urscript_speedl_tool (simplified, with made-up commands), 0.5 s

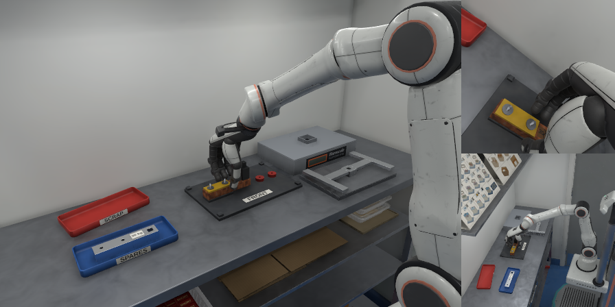R -25 471 889, 0 100 -1, -57 1 82, 46, tips 21 33 176, 30 100 178, 6 100 178, -17 101 173, -39 104 155. Base. Camera 531, -1 40 92, 100 3 0

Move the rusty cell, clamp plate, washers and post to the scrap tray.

speedl(in_tool([-0.001, 0.000, 0.018, 0.00, 0.00, 0.00]), a=5)
rq_move(173)
set_thumb([0.000, 0.005, 0.001])
set_index([0.000, -0.006, 0.000])
set_middle([0.000, -0.006, 0.000])
set_ring([0.000, -0.006, 0.000])
set_little([0.000, -0.005, 0.000])
set_base([0.000, 0.000, 0.000])
